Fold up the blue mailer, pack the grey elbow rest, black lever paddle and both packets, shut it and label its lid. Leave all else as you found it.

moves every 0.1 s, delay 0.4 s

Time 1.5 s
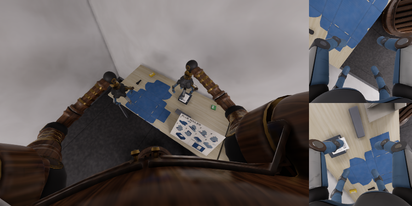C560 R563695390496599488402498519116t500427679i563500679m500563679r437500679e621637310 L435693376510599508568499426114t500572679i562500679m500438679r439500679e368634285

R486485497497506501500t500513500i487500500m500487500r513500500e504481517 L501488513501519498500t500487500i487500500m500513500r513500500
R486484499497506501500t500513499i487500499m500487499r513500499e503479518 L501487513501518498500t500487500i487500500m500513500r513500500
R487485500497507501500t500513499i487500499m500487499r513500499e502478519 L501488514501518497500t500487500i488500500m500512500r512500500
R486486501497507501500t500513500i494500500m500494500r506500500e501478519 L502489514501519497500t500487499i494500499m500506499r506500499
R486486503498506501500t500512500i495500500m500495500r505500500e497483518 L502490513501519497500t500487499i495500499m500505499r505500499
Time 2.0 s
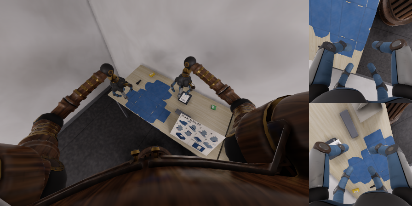C560 R556687388493598484405498531079t500445679i544500679m500544679r456500679e625627317 L437685384516599505537499407077t500553679i543500679m500457679r457500679e366625294

R485487504498506501500t500512500i497500500m500497500r503500500e492491515 L502491513500518497500t500497499i493500498m500507498r507500498
R485488505497507501500t500503498i492500497m500492497r508500497 L501492513500518497500t500490496i480500492m500520492r520500492
R485488505497506501500t500510495i480500491m500480491r520500491 L502493513500519498500t500497500i500500501m500500501r500500501
R484489505498506501500t500501500i498500500m500498500r502500500 L502493514500519498500t500498501i505500502m500495502r495500502
R484490505498507501500t500508498i493500497m500493497r507500497 L502494514500518497500t500500502
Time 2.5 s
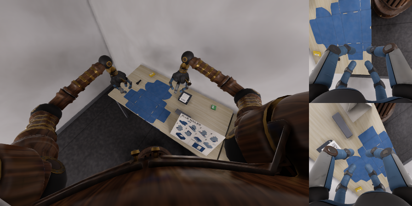C561 R549681389490598481409499541050t500463679i533500679m500533679r467500679e626618324 L438680391522598500505499400047t500535678i532500679m500468679r468500679e367618301

R484490504498507501500t500512495i488500493m500488493r512500493 L502495514500518497500
R483490504498506501500t500496502i507500503m500507503r493500503 L502496513500519498500
R483491504498506501500t500494504i513500506m500513506r487500506 L502497513499519498500
R483491503498506501500 L502498514499519498500e523483526
R488493501498505500500 L502499510500513499500
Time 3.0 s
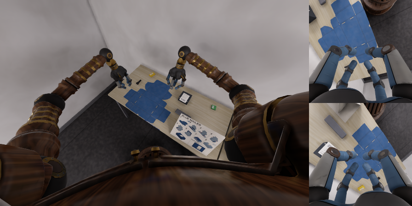C561 R540675392486596477415500553029t500473676i521500675m500521675r479500675e620617330 L439676399525596491470499405041t500531678i530500678m500470678r471500678e372611311

R495496500 L501498503500505500500
L500499498
hold
hold
hold
